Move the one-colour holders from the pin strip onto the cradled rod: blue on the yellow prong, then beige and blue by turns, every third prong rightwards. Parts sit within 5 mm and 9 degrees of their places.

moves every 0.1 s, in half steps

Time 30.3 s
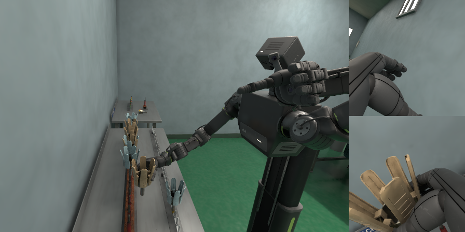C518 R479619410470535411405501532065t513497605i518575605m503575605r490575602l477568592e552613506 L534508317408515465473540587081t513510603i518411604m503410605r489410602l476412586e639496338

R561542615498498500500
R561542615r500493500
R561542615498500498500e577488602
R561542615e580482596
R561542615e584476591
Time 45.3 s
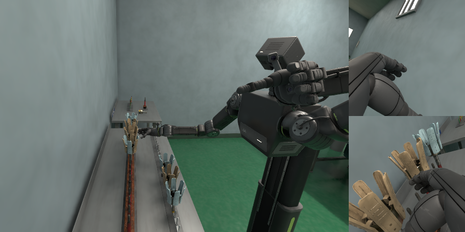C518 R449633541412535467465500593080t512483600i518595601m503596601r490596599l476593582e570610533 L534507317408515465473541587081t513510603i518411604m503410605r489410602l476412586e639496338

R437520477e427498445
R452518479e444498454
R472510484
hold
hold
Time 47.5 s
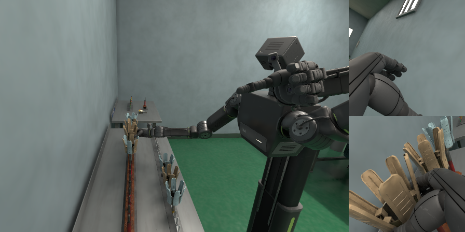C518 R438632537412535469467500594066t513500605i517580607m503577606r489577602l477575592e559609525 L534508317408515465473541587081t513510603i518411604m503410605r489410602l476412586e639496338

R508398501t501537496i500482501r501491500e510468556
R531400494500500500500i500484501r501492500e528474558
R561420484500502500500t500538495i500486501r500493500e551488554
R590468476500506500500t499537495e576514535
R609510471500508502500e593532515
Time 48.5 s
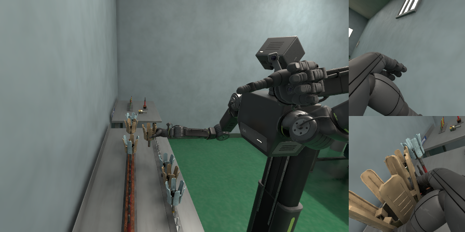C518 R473628529410536476475502597065t513500605i517578607m503577605r490577602l477576591e589614533 L534507317408515465473541587081t513510603i518411604m503410605r489410602l476412586e639496338

R621558472500508502500i500486501e612524461
R615562474500508502500e608522450
R603568474498508500500e600524431
R575572482498506500500e576526418
R544568490e548526416
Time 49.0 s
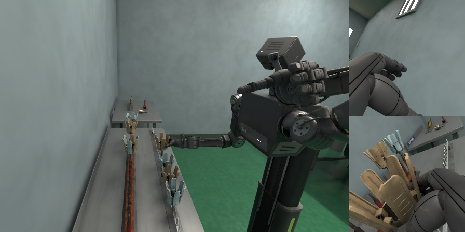C518 R494641524408535480480502598065t513500605i517578607m503577605r490577602l477576591e611620522 L534507317408515465473540587081t513510603i518411604m503410605r489410602l476412586e639496338

R521546497t499537496
R508524499
hold
R502502500t500537496i500486501r500491501
Rt501537496m500487499
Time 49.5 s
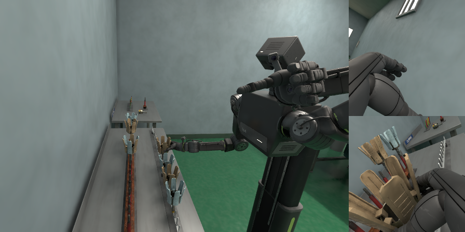C518 R495646523408535480480503598065t511500605i517578607m503577605r490578602l477576591e613622515 L534508317408515465473541587081t513510603i518411604m503410605r489410602l476412586e639496338

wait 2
Rr501492500
hold
R500502502500500502500
R500508500497502504500
R502516500
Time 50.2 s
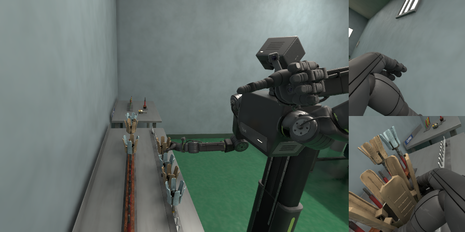C518 R495647523408534481480503598065t512500605i517578607m503577605r490578602l477577591e613622514 L534507317408515465473541587081t513510603i518411604m503410605r489410602l476412586e639496338

R502524500497502504500
R502534500t502537496r500492500
R502548500
R502556500e490510470
R502554500m500488499r500492500e487510474
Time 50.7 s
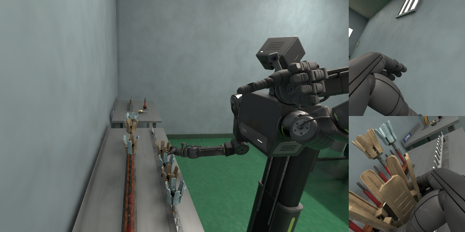C518 R495656523407533481481503598065t512500605i517578607m503577605r489577602l477577591e612624507 L534508317408515465473540587081t513510603i518411604m503410605r489410602l476412586e639496338

R502542500e491506481
R502524500e494504487
Re499502496
Ri501486501
R502498500498500500500t501537496
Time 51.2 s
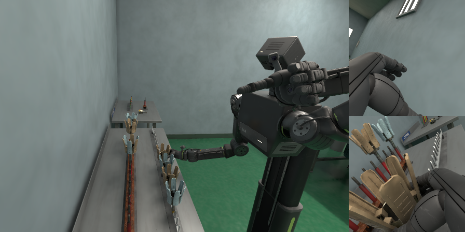C518 R495660523407533481481503598065t512500605i518578607m503577605r489577602l477577591e611625505 L534508317408515465473540587081t513510603i518411604m503410605r489410602l476412586e639496338

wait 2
Rr501491500
hold
R502500500t500528499i500490501m500491500r500494500
R502502502t500509501i500497501m500497500r500498500l500501500
R502506502t500499500i500501500m500501500r500501500
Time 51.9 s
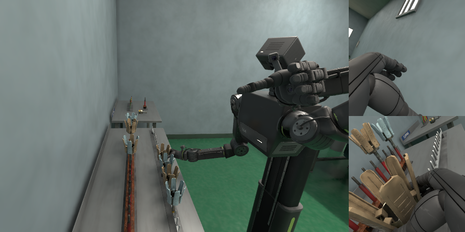C518 R495660523408533481481504598067t512499605i518579607m503578606r490578602l477577591e611625505 L534508317408515465473540587081t513510603i518411604m503410605r489410602l476412586e639496338

Rt500499500i500501500m500501500r500501500
Rt500499500i500501500m500502500r500502500l500502499
R500500500i500501500m500503500r500503500l500503499
R504498501t500496500i500505499m500507500r500507500l500506497
R518490504t501489497i500514494m500514498r500512498l500511494
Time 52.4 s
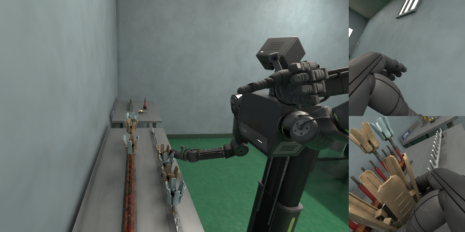C518 R495661523408533481481504598075t512495604i518583606m503582606r490582602l477581589e611625505 L534508317408515465473540587081t513510603i518411604m503410605r489410602l476412586e639496338

R537478509t501487495i500516492m500514496r500514497
R563456515500498500500i500511494l500508495
R576432519502496500500t500496497i500503498m501504498
R564404517502490500500t501499499i500498501r500501499
R535382513502482500500
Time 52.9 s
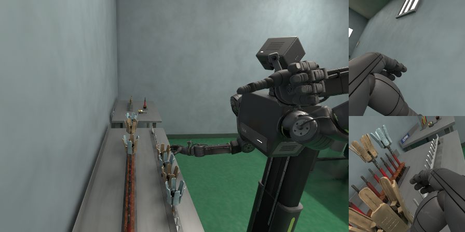C518 R507651526408533479479503598080t513483600i518597600m503596602r490596599l478588586e624620511 L534508317408515465473540587081t513510603i518411604m503410605r489410602l476412586e639496338

R490378511502470500500
R454390514502460500500
R421422519502454500500t499500500
R400452522502452500500
R389476525504450501500
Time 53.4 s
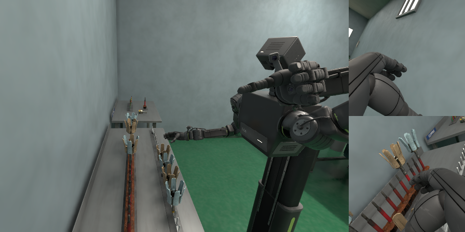C518 R498631528417534456454502589080t513483600i518595600m504596602r489596599l478588585e617605540 L534507317408515465473541587081t513510603i518411604m503410605r489410602l476412586e639496338

R385482526504450501500
R385486526504452501500
R387486527504454499500
R400488524504458499500
R418488523504466499500
